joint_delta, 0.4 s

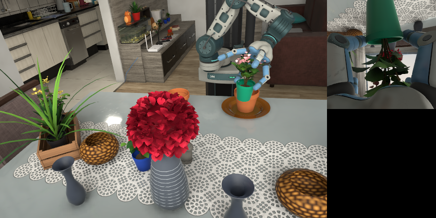R joints 7 -83 25 105 83 34 4, 569 170 1019, 74 -46 -49, 67 38 64, 139, tips 0 -51 157, 67 0 158, 0 107 151, -106 0 151. Torso joints 528. Camera 1474 221 1409, -79 -35 -50, -34 93 -11

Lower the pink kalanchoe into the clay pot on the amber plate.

R087823261826512580619485t500505499i492500500m500500500r500500500
